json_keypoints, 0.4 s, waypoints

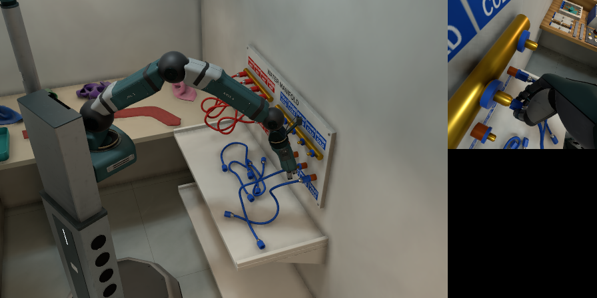R 494 -508 1008, 53 27 -80, -43 -73 -53, 15, tips 14 35 123, 23 66 129, 3 65 127. Base. Camera -600 -1247 2046, 58 56 -59, 70 -72 0
{"arm": {"points": [429.8, -540.3, 1103.7, 501.4, -494.9, 1017.0, 486.6, -520.4, 998.4], "thumb": [13.7, 35.5, 123.1], "index": [22.9, 66.0, 128.5], "middle": [3.0, 64.6, 127.5]}, "base": [0.0, 0.0, 0.000]}

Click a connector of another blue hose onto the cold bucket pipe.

{"arm": {"points": [446.3, -548.1, 1104.6, 515.6, -507.7, 1014.7, 506.8, -522.4, 1003.6], "thumb": [18.3, 58.2, 113.9], "index": [21.2, 48.7, 123.5], "middle": [3.6, 56.2, 124.3]}, "base": [-0.2, 0.0, -0.001]}
